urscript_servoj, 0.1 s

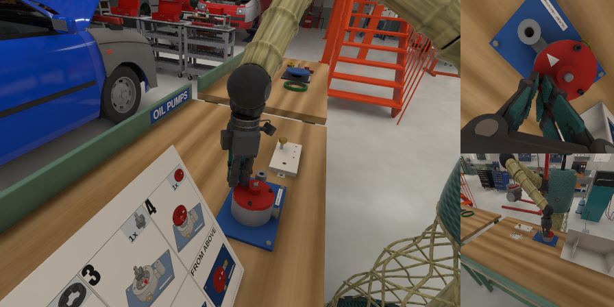R joints 122 24 44 114 -70 -52 -129, 652 -57 92, -1 0 -100, -34 94 0, 9. Torso joints 674. Base. Camera 633 423 477, 8 -83 -55, -99 -14 8
servoj([2.1352, 0.4215, 0.7679, 1.9876, -1.2253, -0.9092, -2.2575])
rq_move(235)
set_torso([0.674])
set_base([0.000, 0.000, 0.0000])

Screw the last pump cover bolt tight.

servoj([2.1786, 0.3894, 0.7058, 1.9914, -1.1766, -0.8509, -1.8199])
rq_move(241)
set_torso([0.673])
